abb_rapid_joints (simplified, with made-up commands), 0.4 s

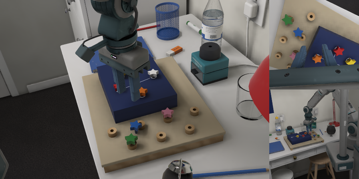R joints -30 33 13 104 -10 44 3, 449 324 119, 0 1 -100, -70 71 0, 36. Torso joints 477. Camera 499 -233 554, -5 79 -61, 100 -1 -10
MoveAbsJ [-30.1,32.9,12.5,103.8,-9.5,44.0,2.7], v10, fine, tool0;
g_MoveTo 36.0;
Set_torso [476.7];

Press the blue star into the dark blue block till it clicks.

MoveAbsJ [-23.7,33.0,13.9,108.9,-11.6,39.4,-8.6], v150, fine, tool0;
